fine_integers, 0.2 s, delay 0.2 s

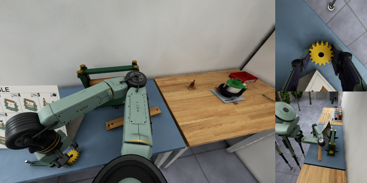R 404 250 24, 0 0 -100, -70 71 0, 47. Base. Camera 238 -15 514, 72 -13 -68, -18 -98 0
40403,25020,2373,-11959,29050,49,4694,0,0,0

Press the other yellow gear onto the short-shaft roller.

41911,22597,5651,-10531,29355,924,3795,-1,-11,-4
